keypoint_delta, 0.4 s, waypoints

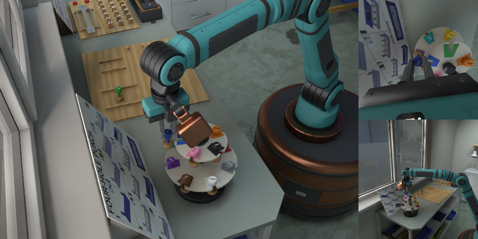R -48 738 708, 0 100 0, 91 0 42, 22. Camera 956, -2 70 71, 100 2 0

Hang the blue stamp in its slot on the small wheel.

R501502497521501508481501489
